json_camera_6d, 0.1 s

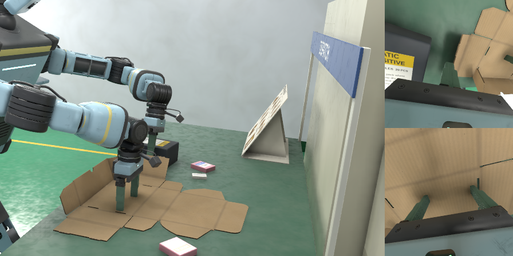R -187 205 1342, -9 97 24, -23 21 -95, 99. L -146 85 1620, -14 99 3, -20 0 -98, 0. Base. Camera 552, 9 -97 -24
{"right": {"position": [-0.187, 0.205, 1.342], "rotation": [0.969, 0.139, -0.207, -0.233, 0.213, -0.949], "gripper": 0.099}, "left": {"position": [-0.146, 0.085, 1.620], "rotation": [0.969, 0.147, -0.199, -0.201, -0.003, -0.980], "gripper": 0.000}, "base": [0.000, 0.000, 0.000]}

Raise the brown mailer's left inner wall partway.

{"right": {"position": [-0.189, 0.221, 1.345], "rotation": [0.969, 0.143, -0.203, -0.231, 0.213, -0.949], "gripper": 0.100}, "left": {"position": [-0.152, 0.082, 1.572], "rotation": [0.968, 0.146, -0.202, -0.196, -0.060, -0.979], "gripper": 0.000}, "base": [0.000, 0.000, -0.001]}
